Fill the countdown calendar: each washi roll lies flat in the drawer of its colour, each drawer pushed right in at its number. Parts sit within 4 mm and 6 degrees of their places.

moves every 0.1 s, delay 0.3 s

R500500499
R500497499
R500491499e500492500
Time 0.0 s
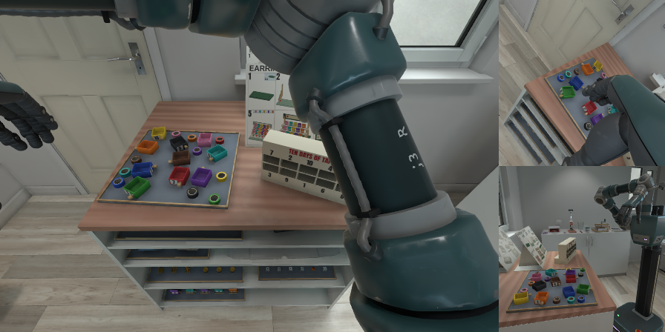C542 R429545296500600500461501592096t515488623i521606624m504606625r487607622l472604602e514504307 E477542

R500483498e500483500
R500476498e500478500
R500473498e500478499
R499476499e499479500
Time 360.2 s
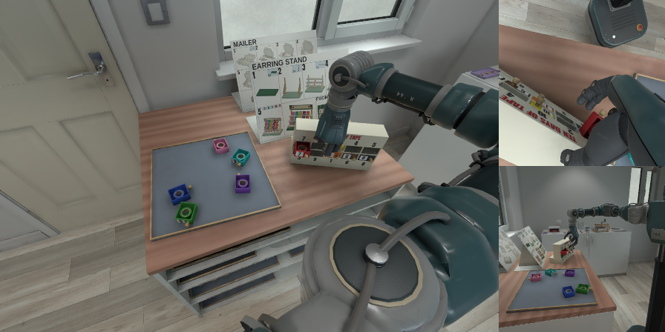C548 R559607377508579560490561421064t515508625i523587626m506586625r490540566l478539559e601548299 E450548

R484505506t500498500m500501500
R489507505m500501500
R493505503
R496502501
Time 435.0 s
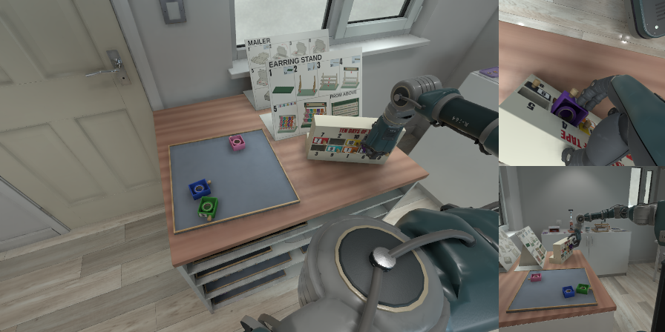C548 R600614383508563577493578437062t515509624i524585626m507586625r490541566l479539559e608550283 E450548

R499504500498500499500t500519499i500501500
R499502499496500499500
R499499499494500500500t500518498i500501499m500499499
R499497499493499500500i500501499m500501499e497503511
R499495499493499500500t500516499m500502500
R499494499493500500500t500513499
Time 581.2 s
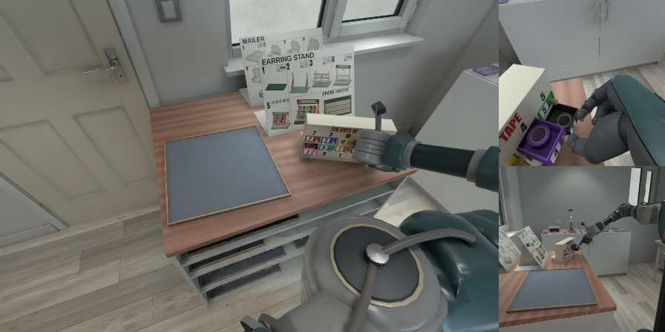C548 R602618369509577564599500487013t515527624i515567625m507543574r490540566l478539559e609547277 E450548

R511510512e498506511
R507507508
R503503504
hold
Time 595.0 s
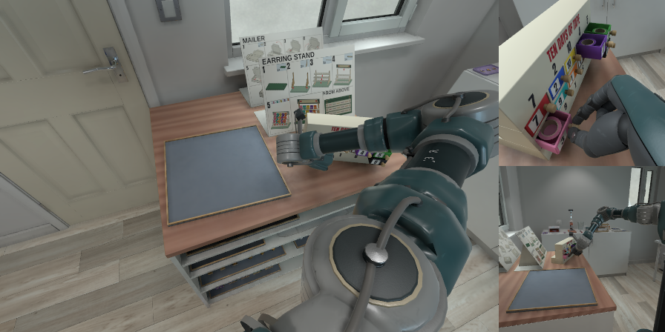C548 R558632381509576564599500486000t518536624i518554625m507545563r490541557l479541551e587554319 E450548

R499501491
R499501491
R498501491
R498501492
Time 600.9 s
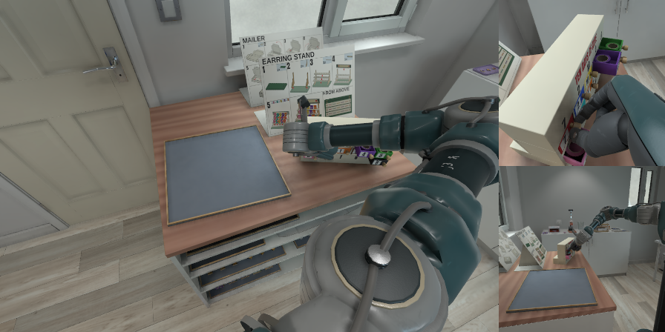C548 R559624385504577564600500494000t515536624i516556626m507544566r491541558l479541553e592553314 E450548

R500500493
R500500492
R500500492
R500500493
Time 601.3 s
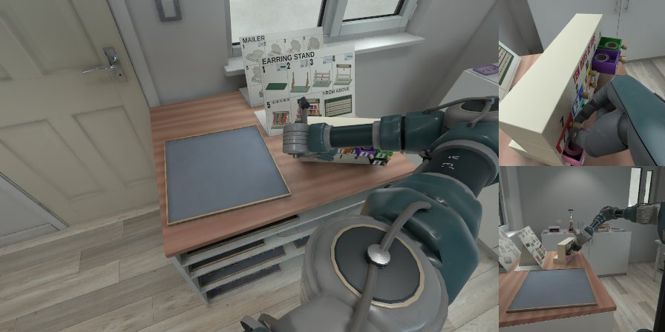C548 R558624384504576564600500494000t516536624i516556626m507544564r490542556l478542551e592553313 E450548

R500499493
R500499493
R500500492
R500500492
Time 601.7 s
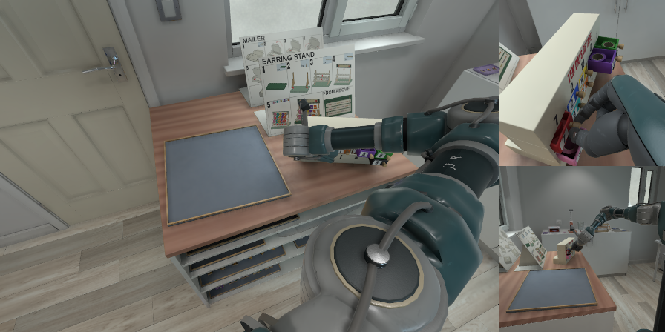C548 R558624382503576564600500495000t516536624i516556626m507545563r490542556l478542551e592553312 E450548

R500500493
R500499494
R500499494
hold
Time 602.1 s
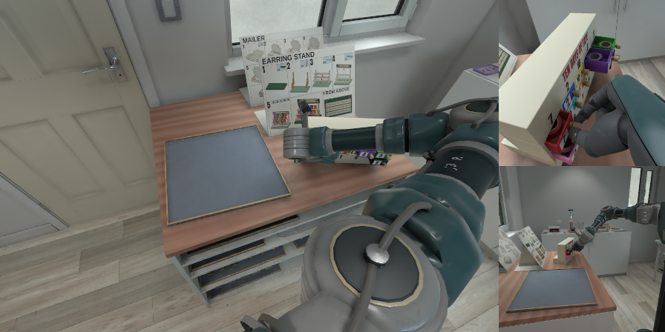C548 R558624380503576564600500495000t516536624i516556626m507545563r490542556l478542551e593552312 E450548

hold
hold
Rt501514495i503485494
Rt500501500i500499500
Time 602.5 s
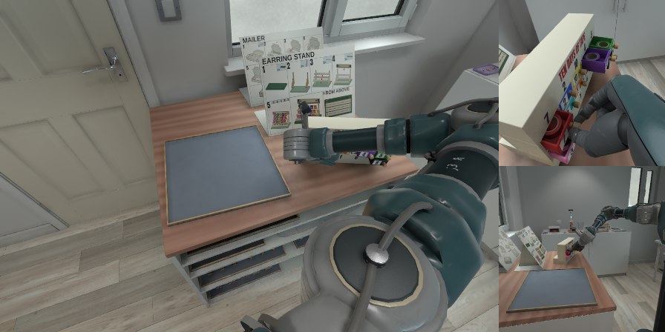C548 R558624379504576564600500495000t516536624i517556626m507545563r490542556l478542551e593552312 E450548

Rt500499500i500501500
Rt500499500i499502500
Rt499499499i499502499
Rt499498499i499502499
Rt499492500i499508500m500498503r500500503l501498502
Rt499493500m500499503r500499504l500499503
Rt500497500m500499507r501497504l501498505
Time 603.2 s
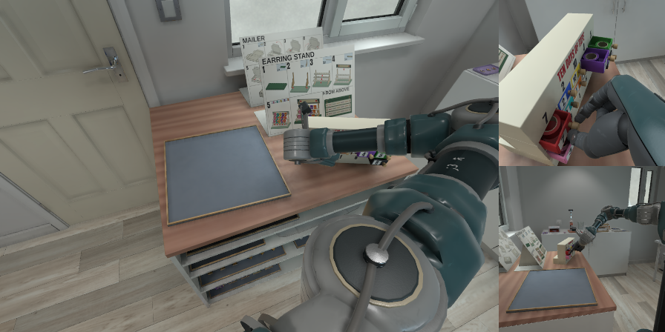C548 R558624378504577564600500495004t516533624i516558626m507545563r490542556l478542551e593552312 E450548

Rm500500506r500499505l500499503
Rt500501500r500500504
Rm499501503r500501503l500500502
R499498498m499500502r500500502
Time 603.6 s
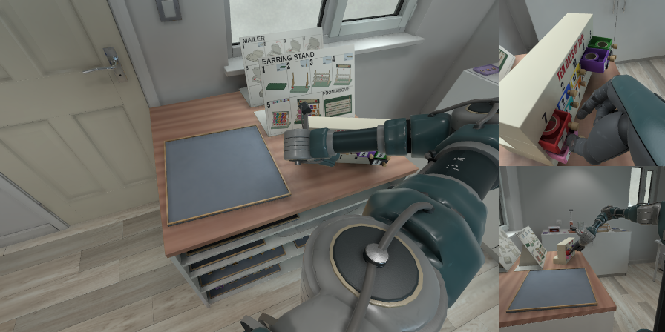C548 R558624378504577564600500495013t515527624i515566626m507544567r490541560l478541554e593552312 E450548

R499496495m500500502r500500502
R499496492m500500502l500500502
R499497490r500500501
R499504489
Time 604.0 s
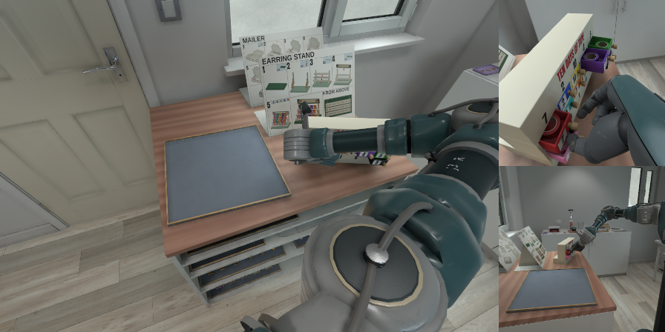C548 R558624378504577564600500495013t515527624i515567626m506544572r490541564l478540557e593552312 E450548

R500515490l501499501e498502503
R499520492e496505507
R499516494
R499509496
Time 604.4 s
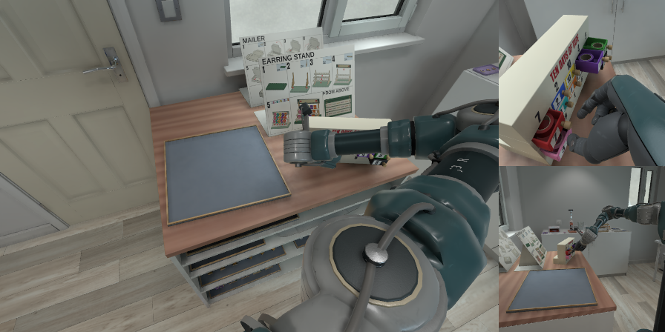C548 R558623375503577564600500495013t515527624i515567626m506544574r490540566l478540559e594552311 E450548

hold
hold
hold
R499500501
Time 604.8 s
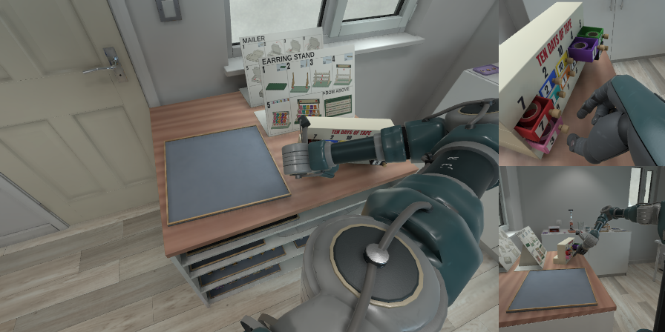C548 R558630372504576564600500495013t515527624i515567626m506544574r490540566l479539560e593553312 E450548

R499500502
R499501504
R499502506
R498502508
R499502507500500499500t500502500i500496499
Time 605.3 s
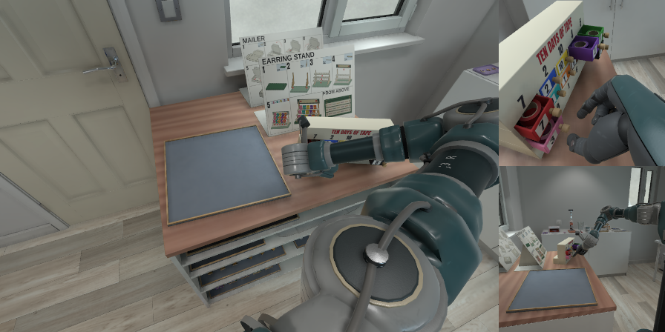C548 R558631373504577564600500495013t515527624i515567626m506544574r490540566l479539560e592553313 E450548

R499501505t500504500i501494499
R499501503
Rt499504500i500496500
Rt500503500
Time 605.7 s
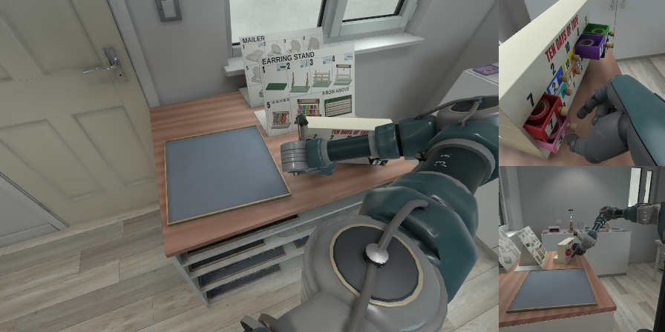C548 R558632376504577564600500495012t515528624i515566626m506544574r490540566l479539560e591553315 E450548

Rt500503500i500497500
Rt500504500i500496500
Rt500504500
R500499499t500499500i500499500
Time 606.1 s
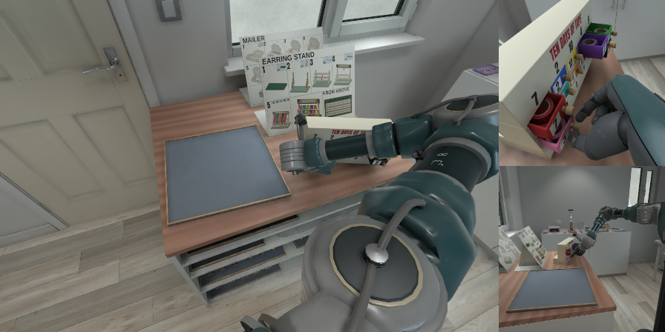C548 R557632377504577564600499495004t515533624i516560625m506544574r490540566l479539560e590553316 E450548

Rt501509497i502491497m500500499r500500499l500500499
Rt502520492i503481492m500500497r500500497l500500497
Rt503527488i505475488l501500497
Rm500500497r500500497l501501497
Rt502522491i504480490m500500497r500500497l501501497
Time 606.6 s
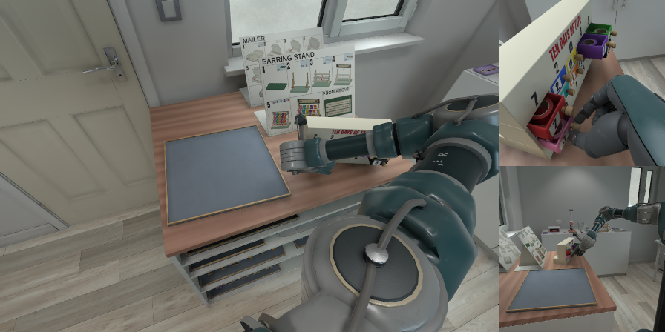C548 R557632377504577564600499495001t515535624i516557625m506544574r490540566l479539559e590553316 E450548

R500500499t501513495i502488495m500500497
R501500499t501511497i502491497m500500497r500500497l500500498
Rm500500497l500500498
R502500498m500500497r500501497l500500498
R502500497t501515495i502487495m500500497l500501498
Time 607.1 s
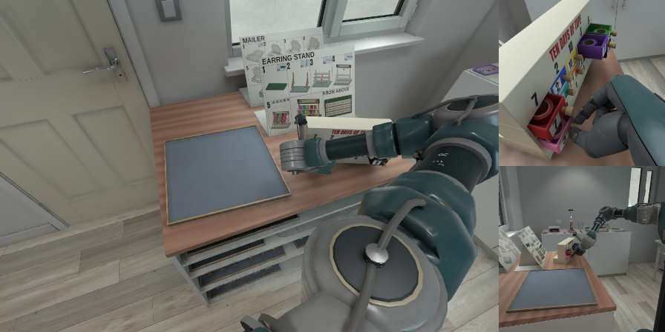C548 R557632377504577564600499495000t516536624i516555625m506544569r490540561l479540555e590553316 E450548

R502500497t501518493i502485493m500500497
R501500496t501520492i502482492r499501499l500501499
R500499494t501523491i503480491m500501498l500501499
R500500494t502526489i504478490r500501499
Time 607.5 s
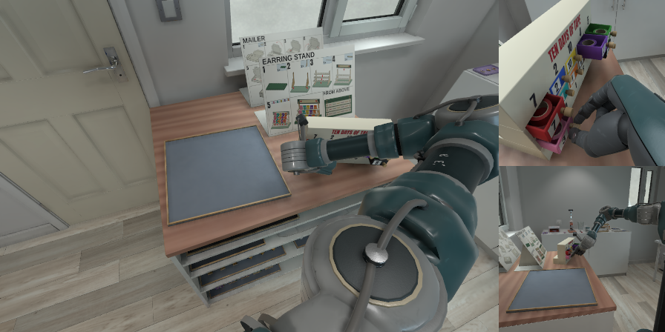C548 R558632377504577564600499495000t516536624i517555625m506544565r490541558l479540552e591553315 E450548

R500500494t502527488i505477488r500501499
Rt502527488i505476488r500501499
hold
hold
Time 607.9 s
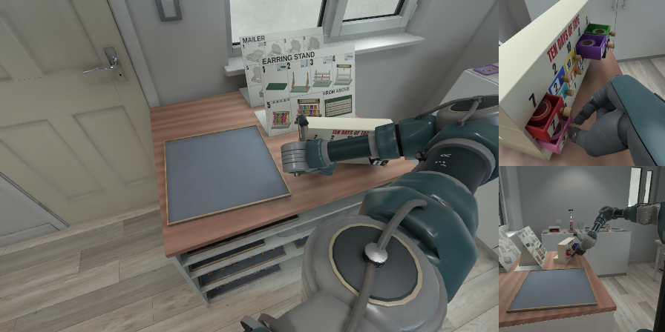C548 R558632376504576564600499495000t516537624i516555625m506545563r490542557l478542551e591553314 E450548

hold
R500500498499499500500
R501500499t501521492i503481492
R501500500500498500500t500507498i501493498
Rt500499500i499500500
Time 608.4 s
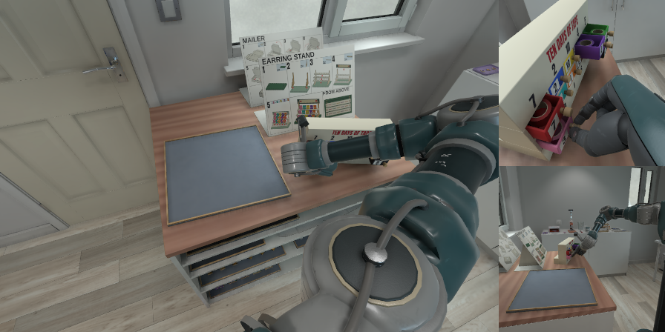C548 R558632376504576564600499495000t516537624i516555625m506545563r490543556l478542551e591553314 E450548

Rt499498500i497501499
R500500500500499500500i499501499
Rt500498499i499502499
Rt500495500i498505500m500500502r500499501l500499501
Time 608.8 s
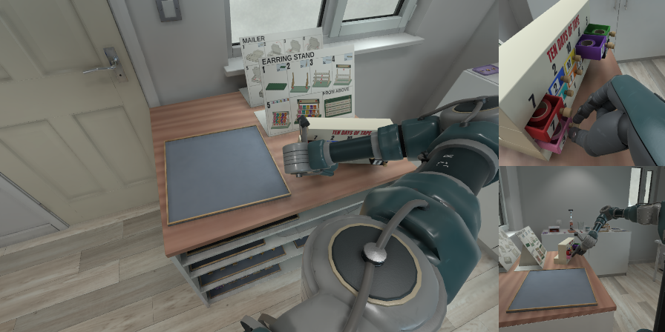C548 R559632376503577564600499497000t516536624i517556626m506545563r490543556l478542551e592553314 E450548

R499501500t499494500i498507500r500497503
R499502500t499502501i500500501m500498511r500498510l501498509
Rt499505500i500498501
Rt500506500
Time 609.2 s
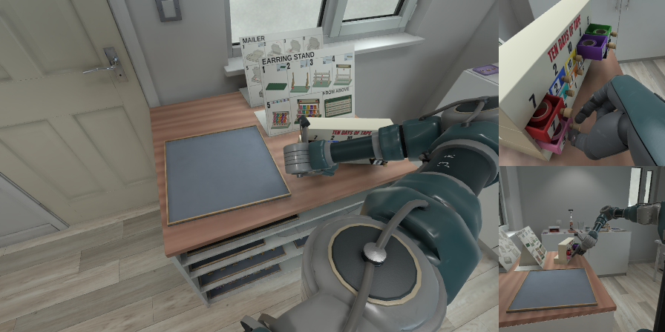C548 R559632376502577564600499498005t516532624i516559625m506545563r490542556l478541551e592553313 E450548

Rt500506500i501494500
Rt500501500i501494500
Rt500501500i500496500
Rt501512496i502489496m500500499r500500499l500500499
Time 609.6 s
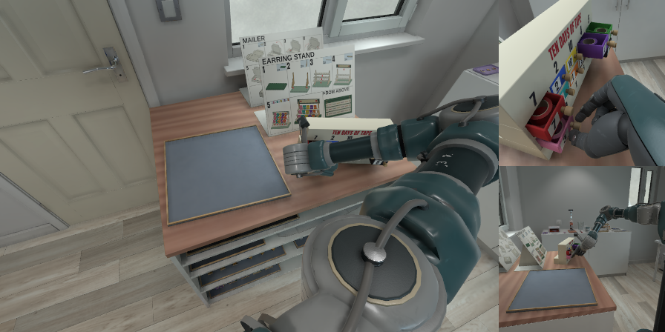C548 R559633376502577564600499498003t515534624i516560626m506543573r490540566l479539559e591553314 E450548

Rt503523491i504480490m500500497r500500497l500500497
Rt503530487i505473486
Rm500500497r500500497l501500497
Ri501472486m500500497r500500497
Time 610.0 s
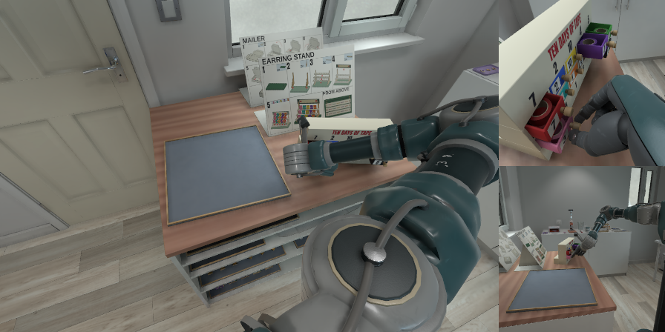C548 R559633376502577564600499498000t515535625i516557626m506543574r490540566l479539560e591553314 E450548

Rt503527488m500500497l501501498
Rt503520492i503480491m500500497r500500497l500500498
Rt502512496i502487496m500500497l500500498
Rm500500497r500501497l500500498
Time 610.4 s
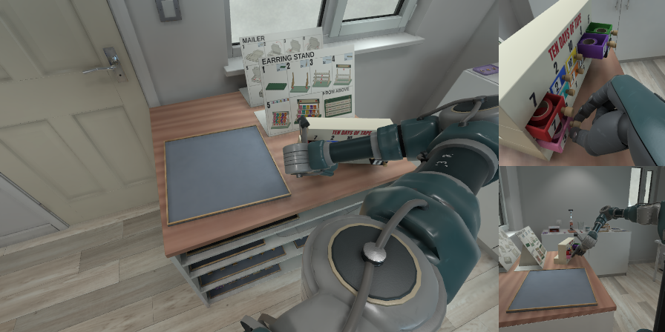C548 R559633376502577564600499497000t515537624i517557625m506543570r490540562l479539556e591553314 E450548

Ri502487495m500500497r500501497l500501498
Rl500501498
hold
R501499499m500501499r500501499l500501499
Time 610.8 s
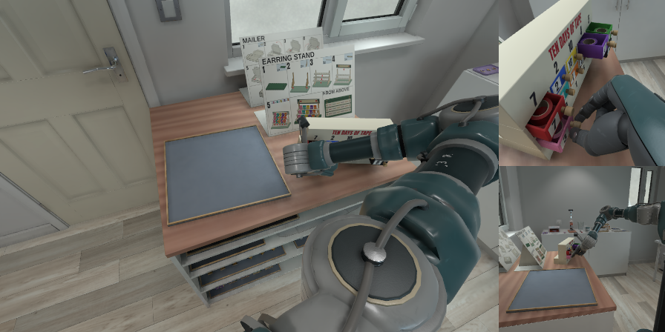C548 R559633376502577564600499498000t515537624i516558626m507543566r490540559l479540553e591553314 E450548

hold
R502498499
Rm500501499r499502499
hold
hold
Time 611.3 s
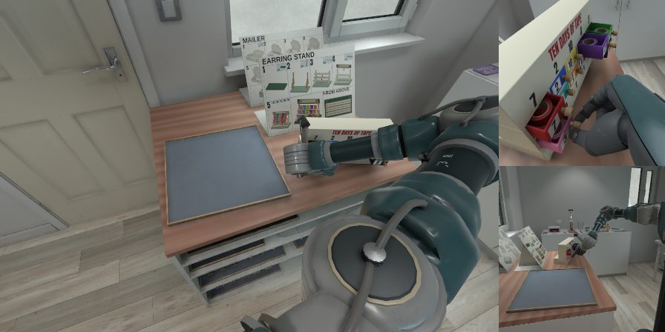C548 R559633376502577564600499498000t515536624i516557625m507544563r490542556l478541551e592553314 E450548

R501499499
hold
hold
hold
hold
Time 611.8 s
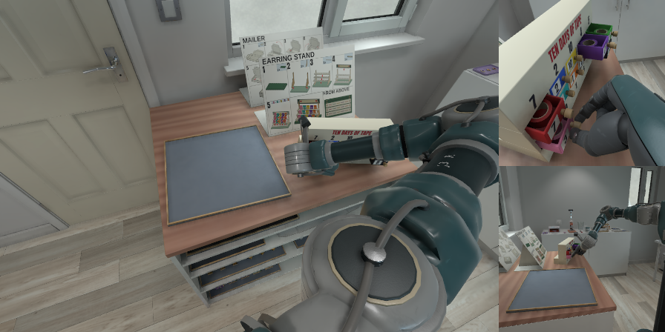C548 R559632376502577564600499498000t515536624i516557625m507545563r490543556l478542551e592553313 E450548

R499500498
hold
R498501497
R499500496
R499500495t503515495i503486495
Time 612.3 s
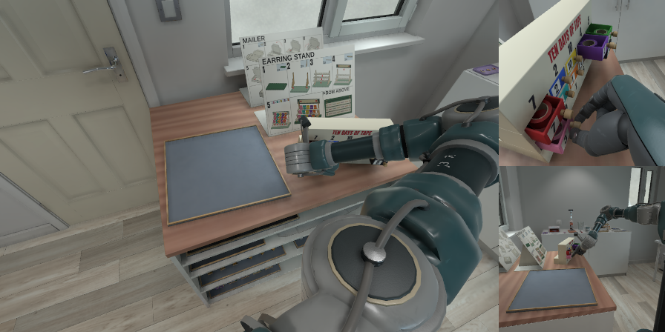C548 R559632376502577564600499498000t515536624i516557625m507545563r490543556l478542551e592553313 E450548

R500499495t503518493i503483493
R500499495t503520492i503480492
R500499495t502523491i503478490
Rt503525489i505475488
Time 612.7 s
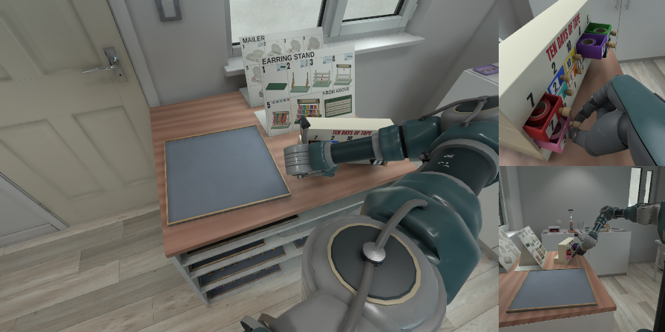C548 R559633375502577564600499498000t516536624i517557626m507545563r490543556l478542551e592552313 E450548

Rt503528488i505473487
R500499497
hold
hold
hold
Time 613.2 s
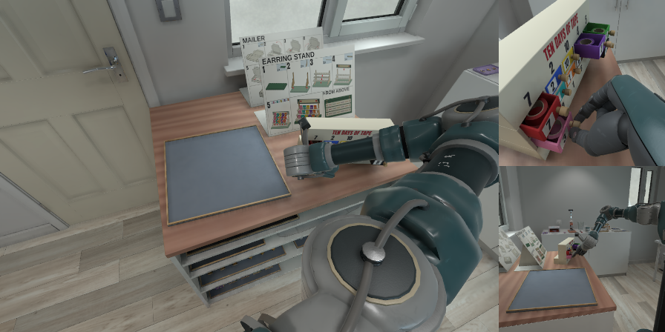C548 R559633374502577564600499498000t516537624i516557625m507545563r490543556l478542551e592552313 E450548

R500499497
R500499495
R500499494
R500499494
R500499493
R500500493
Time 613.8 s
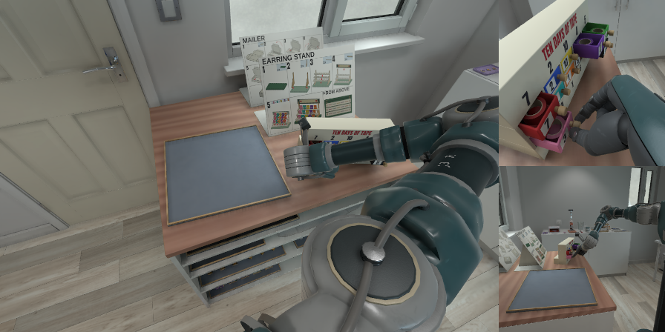C548 R559633374502577564600499498000t516537624i516557625m507545563r490543556l478542551e592552313 E450548

R500500493
R500499494
R500499495
hold
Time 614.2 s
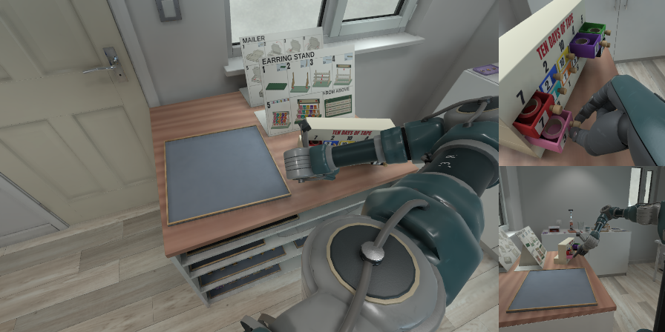C548 R559633372502577564600499498000t516537624i516557625m507545563r490543556l478542551e592552313 E450548

hold
hold
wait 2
R500499499
R500499500
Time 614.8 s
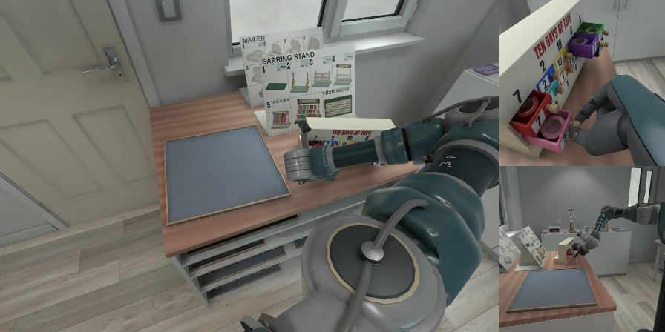C548 R559633371502577564600499498000t516537624i516557625m507545563r490543556l478542551e593552312 E450548

R500499501
R500499502t503520492i504480491
R500499503t502512496i502487495
R500500504t503515495i503484494
R499500504t504518493i504481492
Rt504520492i504478491
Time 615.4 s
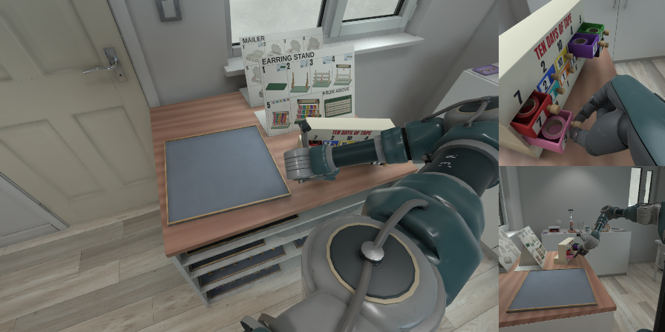C548 R559633372502577564600499498000t515537624i516557625m507545563r490543556l478542551e593552313 E450548

Rt504523491i503475489
R498499502t504525489i502473487
Rt505526488i505472486
hold
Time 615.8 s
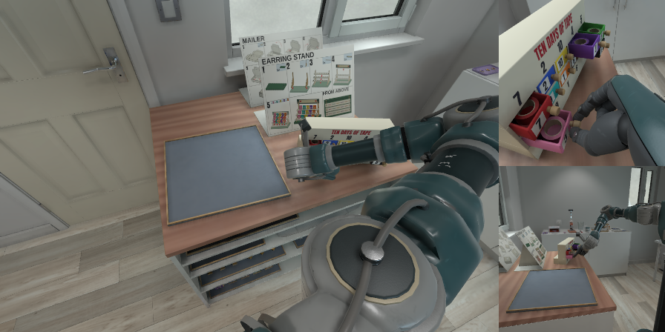C548 R559633373502577564600499497000t515538624i518558626m507545563r490543556l478542551e592552313 E450548

Rt505523490i505475488
Rt504514495i503483493
R499499499t503511496i502486495
R499499498
R499500497t503512496
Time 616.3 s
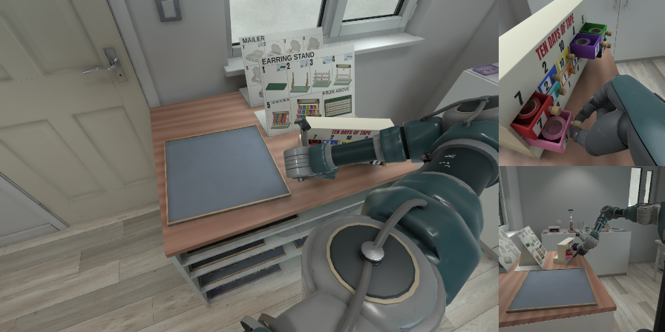C548 R559633373502577564600499498000t515538624i516558626m507545562r490543556l478542551e592552313 E450548

R499500496500501500500
R498500496
R499499496
R499499496t503516495i503484494
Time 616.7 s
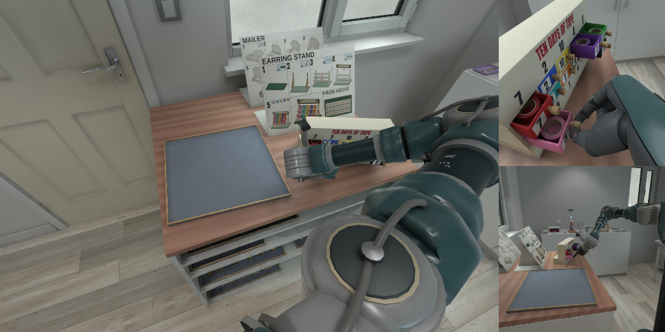C548 R559633373502577564600499498000t515537624i516558626m507545562r490543556l478542551e592552313 E450548

Rt502515495i502486495
Rt502518494i503483494
Rt502520492i503480492
Rt502523491i504478490
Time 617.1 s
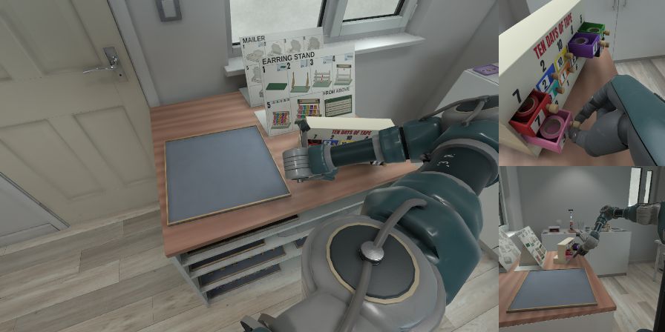C548 R558633372503577564600499497000t516536624i516557625m507545562r490543556l478542551e592552313 E450548

Rt502518493i503482492
Rt501506498i501494498
Rt500499500i500501500
Rt500499500i500502500
Rt500499500i500502500
Rt500498500i500502500
Rt500495500i499506500m500500502r500499501l500499501
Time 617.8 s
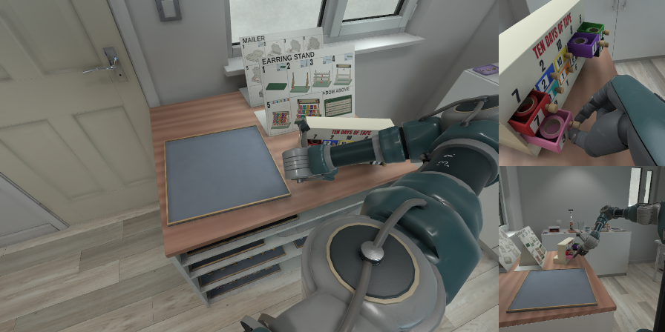C548 R558633372503577564600499497002t516534625i516558626m507545563r490543556l478542551e592552313 E450548

Rt499493500i499507500r500499502
Rt499495500m500499507r500498506l501498505
Rm500497506r500499504l501499504
Rm500499506r500499507l501498504
Rm499500505r500499505l500500504
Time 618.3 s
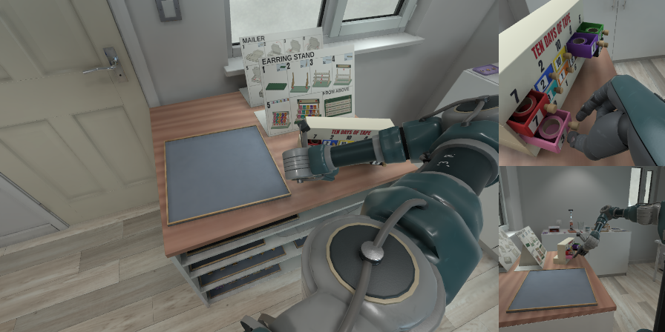C548 R558633372503577564600499497010t516529625i515564626m507545564r490542557l478541552e592552313 E450548

Rr500499503
Rr500500502l501500502
R500499498m500500501l501500501
R500496495
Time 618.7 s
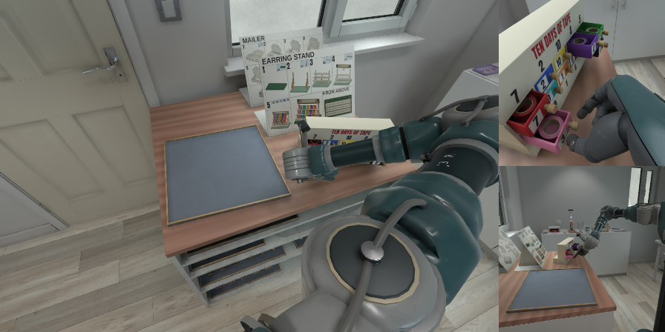C548 R558633372503577564600499497013t515527625i515567626m507543572r490540564l478539557e592552313 E450548

R499491493
R499481495500501500500e509501489
R499474500
R499476509
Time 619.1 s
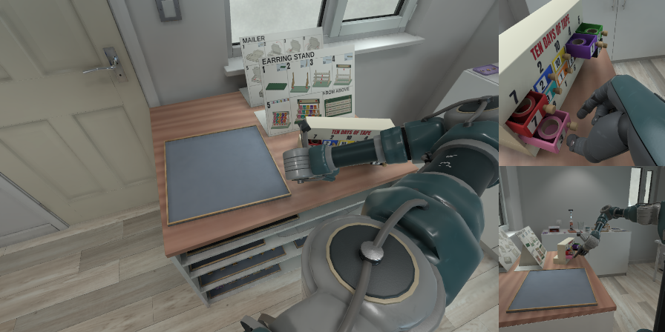C548 R558632371503577564600499497013t515527625i515567626m506543574r490540566l479539559e592552313 E450548

R499484514
R499492512
hold
hold
